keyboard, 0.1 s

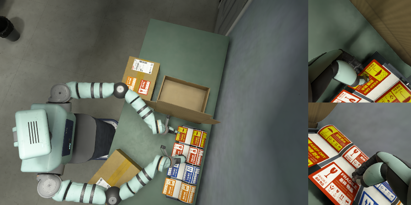R 159 1174 -90, 22 97 14, 97 -20 -12, 0, tips 12 33 104, 18 40 105, 3 41 105. L 142 1198 52, 91 33 -25, 32 -94 -8, 15, tips 13 -26 105, 18 -52 106, 4 -54 105. Base. Camera 1270, -1 98 20, 100 1 0

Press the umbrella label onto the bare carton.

R> f2 L> x10 thumb 0 -1 0 index 0 2 0 middle 0 2 0
